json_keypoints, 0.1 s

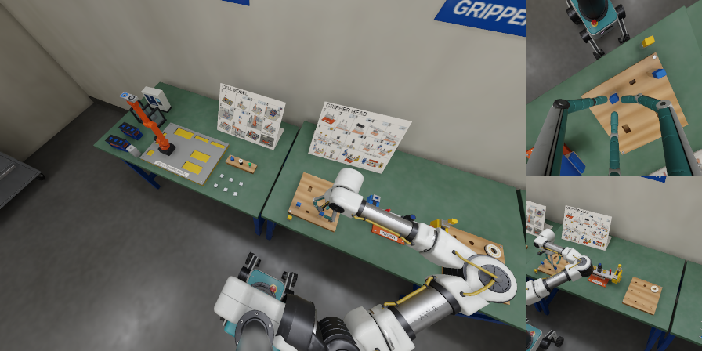R 478 -117 110, 0 0 -100, 87 50 0, 30, tips 0 -22 200, 18 11 199, -18 11 200. Base. Camera 116 19 970, 43 20 -88, 41 -91 0
{"arm": {"points": [478.5, -116.2, 229.5, 456.5, -129.0, 109.6, 499.9, -104.1, 109.4], "thumb": [0.0, -21.6, 199.7], "index": [18.4, 10.8, 199.3], "middle": [-18.2, 11.1, 199.9]}, "base": [0.0, 0.0, 0.000]}

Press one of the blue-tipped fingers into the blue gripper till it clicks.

{"arm": {"points": [477.5, -115.7, 223.6, 456.5, -128.2, 103.5, 499.3, -103.1, 103.7], "index": [18.4, 10.9, 199.2], "middle": [-18.1, 11.1, 199.9]}, "base": [0.1, 0.0, 0.000]}
